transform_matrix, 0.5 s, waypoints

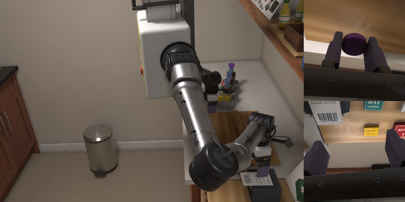R 280 -350 1067, 0 0 -100, 0 -100 0, 94. L 259 233 960, 0 0 -100, -12 -99 0, 38. Base. Camera -105 -1217 1861, 3 87 -49, 99 -8 -8
right matrix: 1.000 0.002 0.001 0.280 0.002 -1.000 0.000 -0.350 0.001 0.000 -1.000 1.067; gripper: 0.094
left matrix: 0.993 -0.119 0.000 0.259 -0.119 -0.993 -0.001 0.233 0.000 0.001 -1.000 0.960; gripper: 0.038
base: 0.000 0.000 0.000

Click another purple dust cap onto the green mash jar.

right matrix: 1.000 0.002 0.000 0.280 0.002 -1.000 -0.001 -0.350 0.000 0.001 -1.000 1.067
left matrix: 0.996 -0.086 0.003 0.358 -0.086 -0.996 0.004 0.397 0.002 -0.004 -1.000 1.049; gripper: 0.028
